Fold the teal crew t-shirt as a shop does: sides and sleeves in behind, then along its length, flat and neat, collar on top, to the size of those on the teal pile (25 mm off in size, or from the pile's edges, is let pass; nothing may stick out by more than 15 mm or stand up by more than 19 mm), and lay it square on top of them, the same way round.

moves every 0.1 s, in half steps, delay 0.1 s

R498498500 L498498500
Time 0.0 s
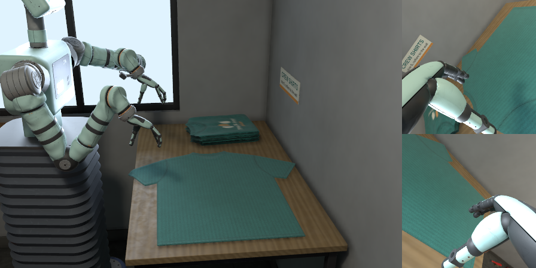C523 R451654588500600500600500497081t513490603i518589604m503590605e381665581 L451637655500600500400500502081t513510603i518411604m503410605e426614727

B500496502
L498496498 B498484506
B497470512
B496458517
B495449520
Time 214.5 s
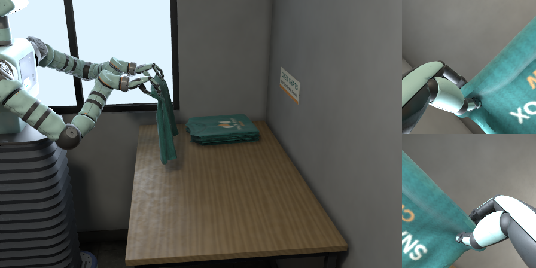C523 R458625646571570502570429502004t513528605i520544606m502545607e384644583 L456625699571571502430571498002t512471605i517456606m503455607e361629753

hold
hold
hold
R496496498 L496496498
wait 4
L496496496e497524484
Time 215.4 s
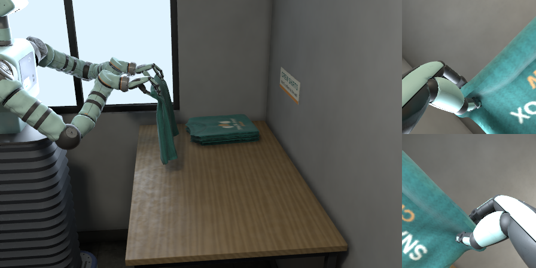C523 R458626646571571502571429502004t513528605i520544606m502545607e384645582 L456625699571571502429571498002t512471605i517456606m503455607e361629752

Le489560459
L498496498e484580441
Le483580427
Le484574417
Le487566409
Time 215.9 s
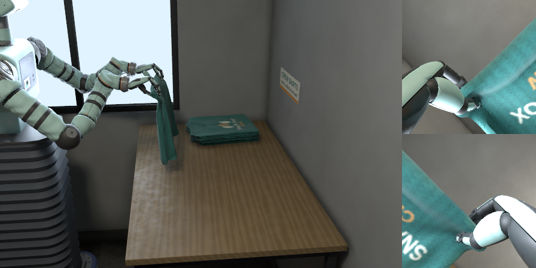C523 R458625646571571502571429502004t513528605i520544606m502545607e384644582 L456625699571571502429571498002t512471605i517456606m503455607e357647736

Le487556401
Le489544397
Le494526423
hold
hold
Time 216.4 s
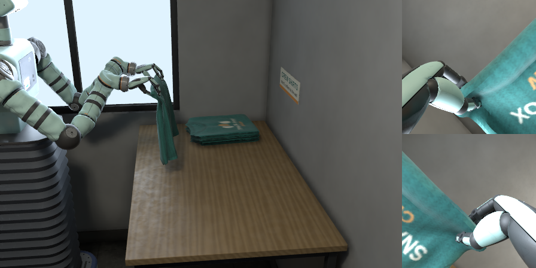C523 R458626645571571502571429502004t513528605i520544606m502545607e384644582 L456625699571571502429571498002t512471605i517456606m503455607e355657717

hold
hold
hold
hold
hold
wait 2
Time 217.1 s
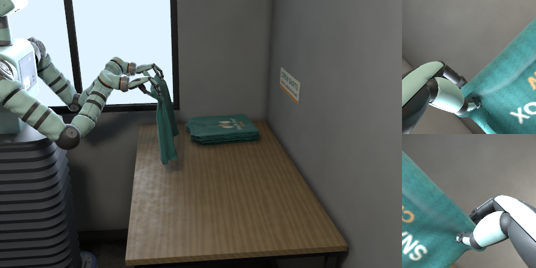C523 R458626646571571502571429502004t513528605i520544606m502545607e384644582 L456625699571571502430571498002t512471605i517456606m503455607e355657716

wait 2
Le501502490
Le500506472
Le499508458
hold
Le499500486
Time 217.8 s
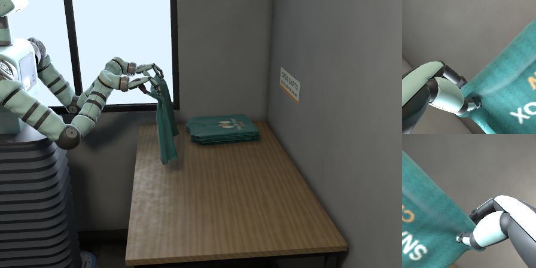C523 R458626645571571502571429502004t513528605i520544606m502545607e384645582 L456625698571571502430571498002t512471605i517456606m503455607e354659710

hold
hold
hold
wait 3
B500501500
B501503502
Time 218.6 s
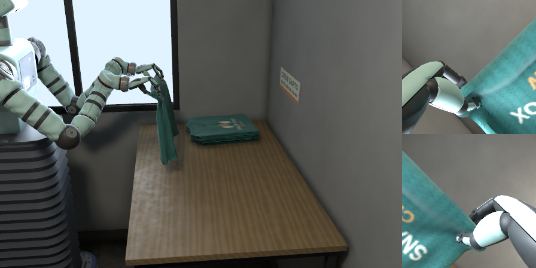C523 R458626646571571502571429502004t513528605i520544606m502545607e384644582 L456625699571571502430571498002t512471605i517456606m503455607e354659709

B502506503
B502508503
B502508503
B502506503
B501504502
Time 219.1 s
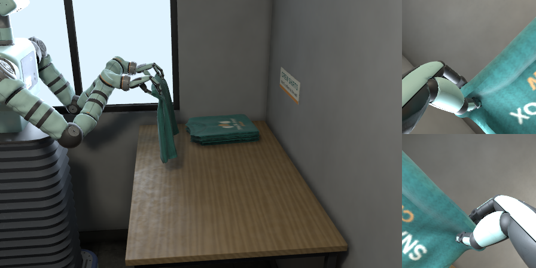C523 R459626651571571503571429503004t513528605i520544606m502545607e386644587 L456625704571571503430571497002t512471605i517456606m503455607e354659713

hold
hold
hold
hold
hold
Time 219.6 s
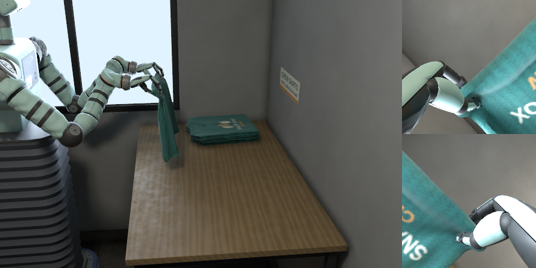C523 R458625651571571503571429503004t513528605i520544606m502545607e386644587 L456625704571570503430571497002t512471605i517456606m503455607e354659713

hold
hold
L496496500
hold
hold
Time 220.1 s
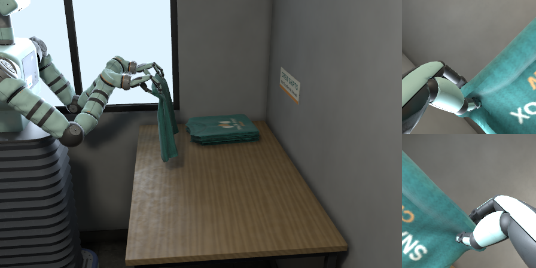C523 R459625652571571503571429503004t513528605i520544606m502545607e386644587 L456625705571571503430571497002t512471605i517456606m503455607e354659713

hold
hold
hold
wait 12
E505501
E523503
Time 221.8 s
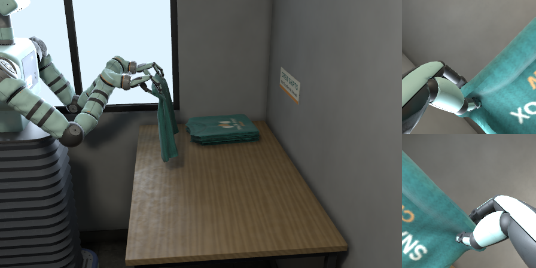C523 R459626652571571503571429503004t513528605i520544606m502545607e386644587 L456625705571571503430571497002t512471605i517456606m503455607e354659713

E550507
E582511
E611516
E634519
E649521
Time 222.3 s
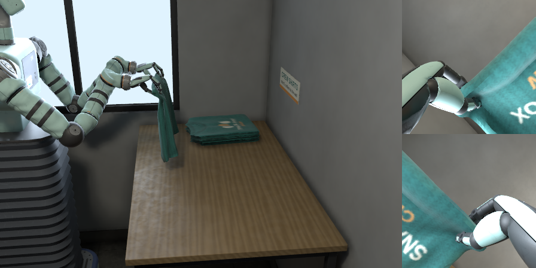C523 R459626652571571503571429503004t513528605i520544606m502545607e386644587 L456625705571571503430571497002t512471605i517456606m503455607e354659713

E655522
E650521
E636519
E614516
E585512
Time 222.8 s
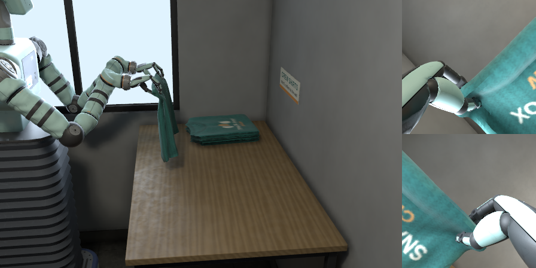C523 R459626652571571503571429503004t513528605i520544606m502545607e386644587 L456625705571571503430571497002t512471605i517456606m503455607e354659713

E551507
hold
hold
hold
hold
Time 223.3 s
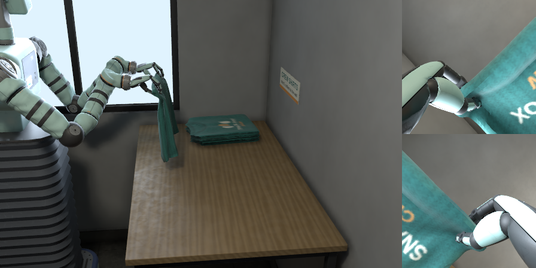C523 R459626652571571503571429503004t513528605i520544606m502545607e386644587 L456625705571571503430571497002t512471605i517456606m503455607e354659713

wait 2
E499500
E486500
E460500
E427500
E395500
E371500
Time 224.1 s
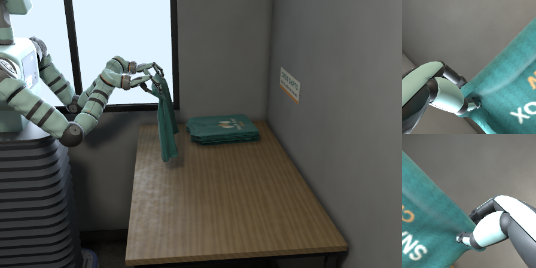C523 R459626652571571503571429503004t513528605i520544606m502545607e386644587 L456625705571571503430571497002t512471605i517456606m503455607e354659713

E359500
E360500
E374500
E399500
E433500
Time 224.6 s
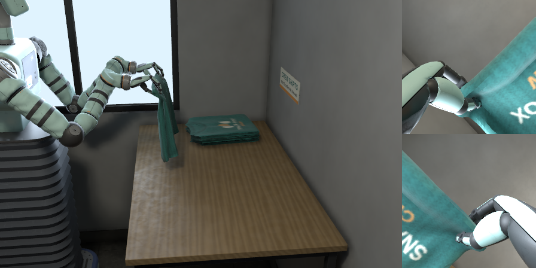C523 R459626652571571503571429503004t513528605i520544606m502545607e386644587 L456625705571571503430571497002t512471605i517456606m503455607e354659713

hold
hold
hold
hold
hold
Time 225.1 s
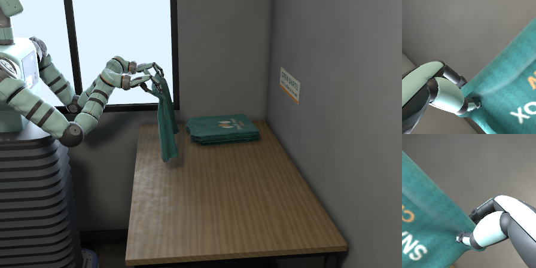C523 R459626652571571503571429503004t513528605i520544606m502545607e386644587 L456625705571571503430571497002t512471605i517456606m503455607e354659713

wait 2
E494491
E481472
E468453
E466449
E476464
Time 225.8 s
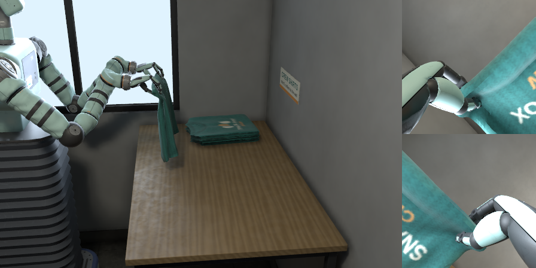C523 R459626652571571503571429503004t513528605i520544606m502545607e386644587 L456625705571571503430571497002t512471605i517456606m503455607e354659713

hold
hold
hold
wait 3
R496496499 L496496499
R492496500 L492496500 B502500500
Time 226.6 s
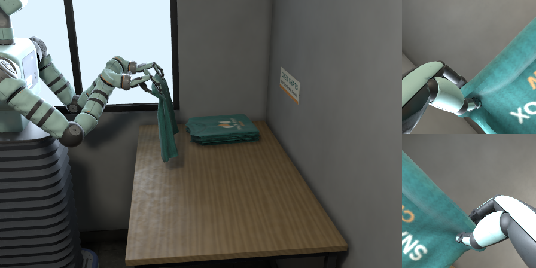C523 R459625652571571503571429503004t513528605i520544606m502545607e386644587 L456625705571571503430571497002t512471605i517456606m503455607e354659713

R486496498 L486496498 B505499500
R486498498 L485498500 B507499500
R490500499 L490498499 B506499500
R494498500 B504499500
hold
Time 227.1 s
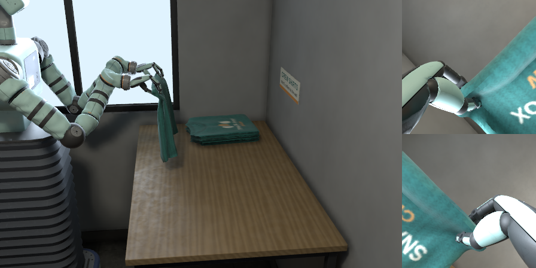C523 R459626652571571503571429503004t513528605i520544606m502545607e387646588 L457626705571571503429571497002t512471605i517456606m503455607e355660713

R492494498
hold
hold
hold
hold
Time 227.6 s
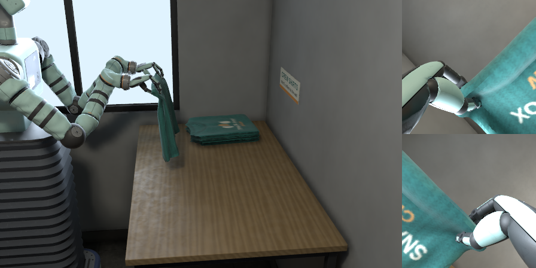C523 R458625652571571503571429503004t513528605i520544606m502545607e387646588 L456625705571570503430571497002t512471605i517456606m503455607e355660713

hold
hold
hold
hold
hold
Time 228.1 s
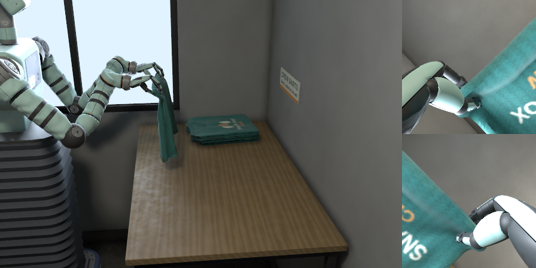C523 R459625651571571503571429503004t513528605i520544606m502545607e387646588 L456625705571570503430571497002t512471605i517456606m503455607e355660713

hold
hold
hold
hold
hold
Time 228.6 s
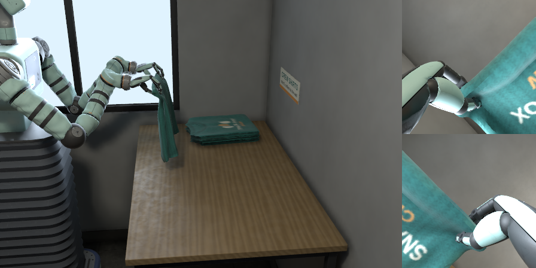C523 R459625651571571503571429503004t513528605i520544606m502545607e387646588 L456625705571571503430571497002t512471605i517456606m503455607e355660713

hold
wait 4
B495500500
B484500500
B469500500
B457500501
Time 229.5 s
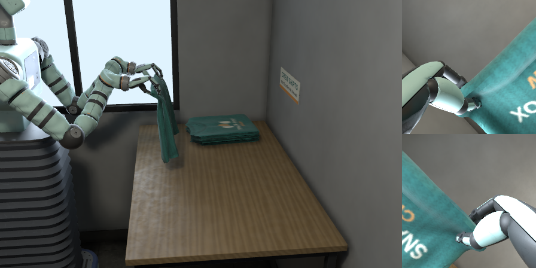C523 R454627651570571503571430503004t513528605i520544606m502545607e380646587 L451626704570571503429570497002t512471605i517456606m503455607e348660712

B448500501
B444500500
B446500500
B453500501
B464500501
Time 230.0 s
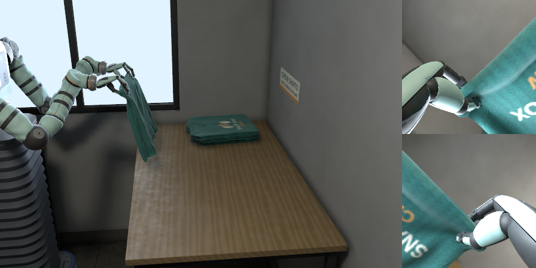C523 R424625648571570503570429503004t513528605i520544606m502545607e357646584 L421624701571570503430571497002t512471605i517456606m503455607e324660710

B478500500
hold
hold
hold
hold
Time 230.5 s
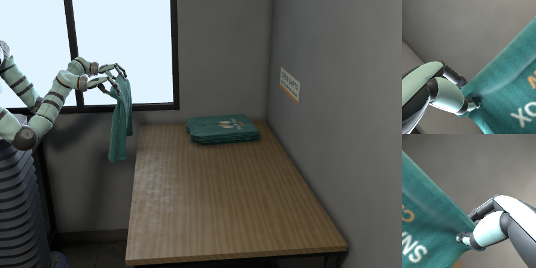C523 R419626647570571503571430503004t513528605i520544606m502545607e347646583 L416626701571571503429571497002t512471605i517456606m503455607e314660709

hold
hold
hold
hold
hold
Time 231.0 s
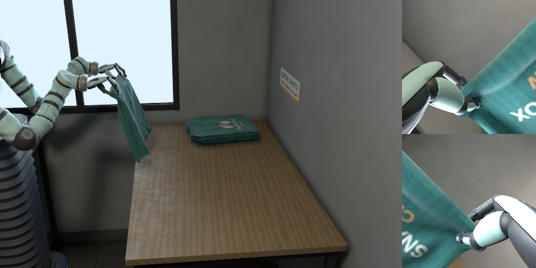C523 R417625647571571503571429503004t513528605i520544606m502545607e347646583 L415625700571570503430571497002t512471605i517456606m503455607e314660709

hold
hold
hold
hold
hold
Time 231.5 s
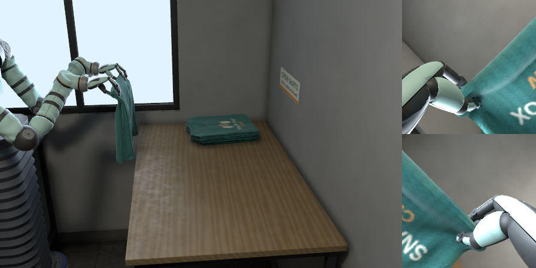C523 R418625647571571503571429503004t513528605i520544606m502545607e347646583 L415625700571570503430571497002t512471605i517456606m503455607e314660709

hold
hold
hold
hold
hold
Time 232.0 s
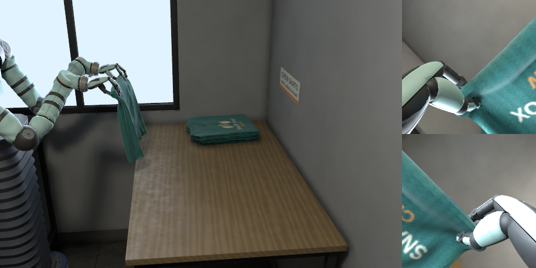C523 R418626647571571503571429503004t513528605i520544606m502545607e347646583 L416625701571571503430571497002t512471605i517456606m503455607e314660709

hold
hold
hold
hold
hold
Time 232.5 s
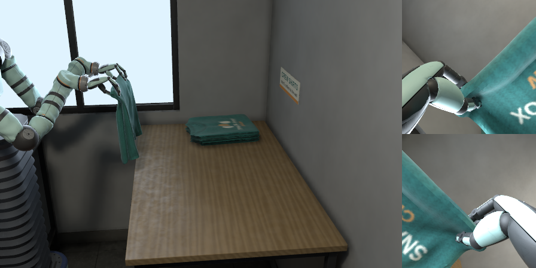C523 R418626647571571503571429503004t513528605i520544606m502545607e347646583 L416625700571571503430571497002t512471605i517456606m503455607e314660709

hold
hold
hold
hold
hold
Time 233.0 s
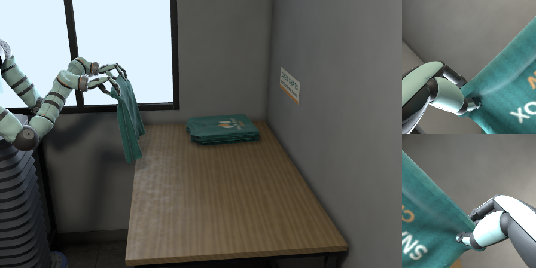C523 R418625647571571503571429503004t513528605i520544606m502545607e347646583 L415625700571571503430571497002t512471605i517456606m503455607e314660709

hold
hold
hold
hold
R494496498 L494496498
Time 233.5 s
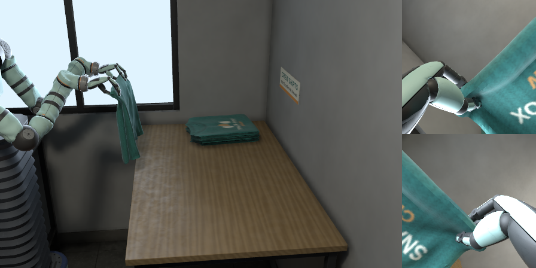C523 R418625647571571503571429503004t513528605i520544606m502545607e347646583 L415625700571571503430571497002t512471605i517456606m503455607e314660709

R492496500 L492496500 B502499500
R489496501 L489496501 B504499500
R487498501 L489498501 B506499500
R485498502 L485498502 B507498500
R481498503 L481498503 B508497500
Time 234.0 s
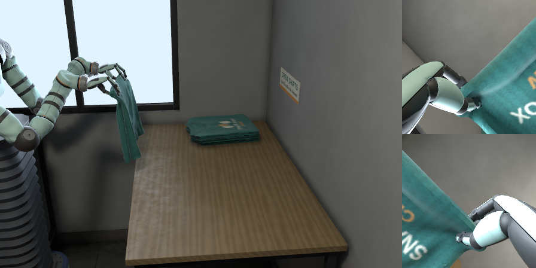C523 R418625648571571503571429503004t513528605i520544606m502545607e348647584 L415625701571571503430571497002t512471605i517456606m503455607e315661708

R477496502 L477496502 B510497500
R473496501 L473496501 B512496500
R472498503 L472498503 B512496500
R472498503 L472498503 B513496500
R470496504 L470496504 B514496499
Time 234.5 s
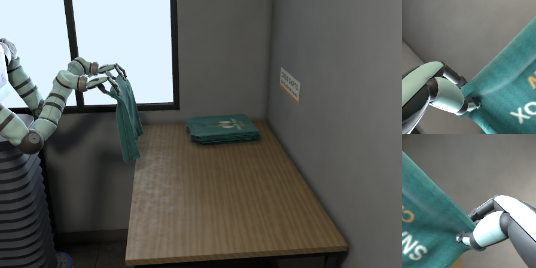C523 R417626647571571503571429503004t513528605i520544606m502545607e351650584 L415625700571570503430571497002t512471605i517456606m503455607e316663707

R468496504e490508506 L468496504 B515496499
R466498503e490508506 L466496503 B515495500
R468498504 L468496504 B515495500
R466496503 L468496504 B516496500
R466496503 L466496503 B516496500
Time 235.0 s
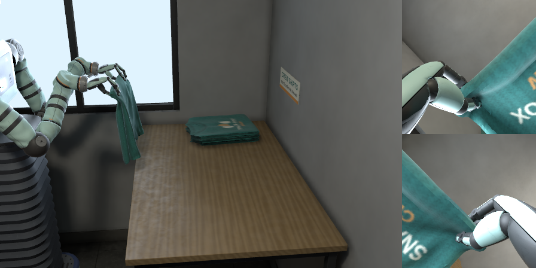C523 R417625647571571503571429503004t513528605i520544606m502545607e356653585 L415625700571570503430571497002t512471605i517456606m503455607e319665706

R469498506 L467498506 B515495500
R469496506 L470498504 B514495500
R470496503 L470496503 B513496500
R471496501 L470496503 B512497500
R472498503 L474496504 B511497500
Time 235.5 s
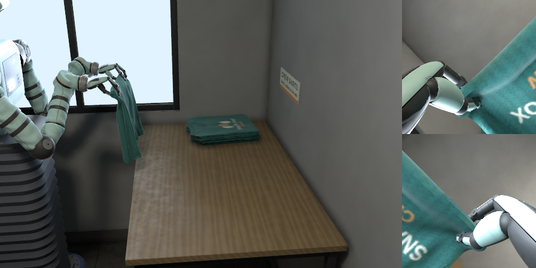C523 R418625647571571503571429503004t513528605i520544606m502545607e359656586 L415625700571570503430571497002t512471605i517456606m503455607e321667705

R476498504e495502503 L476498504 B510497500
R481496503 L481498503 B509497500
R484496500 L484496500 B508497500
R486498498 L486496498 B506498500
R490498499 L490496499 B504499500
